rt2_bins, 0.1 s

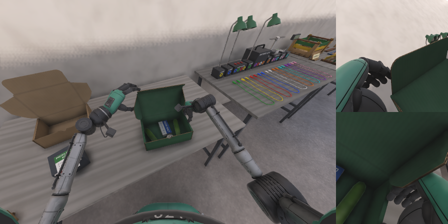R 548 -109 878, 0 0 -100, 98 20 0, 39, tips 15 19 124, 21 71 125, 4 74 125, -12 75 122, -27 77 109. L 530 153 1025, 68 -51 -53, -47 26 -85, 81, tips 15 2 124, 21 -94 125, 4 -94 125, -13 -94 122, -27 -95 107. Base. Head 0 43. Camera 103 1 1377, 70 0 -72, 0 -100 0

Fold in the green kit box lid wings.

0 128 128 132 131 125 131 163 128 129 127 128 128 128 128 128 128 128 128 128 128 128 128 129 124 128 127 130 126 51 128 128 128 128 128 128 128 128 128 128 128 128 128 128 128 128 128 128 128 128
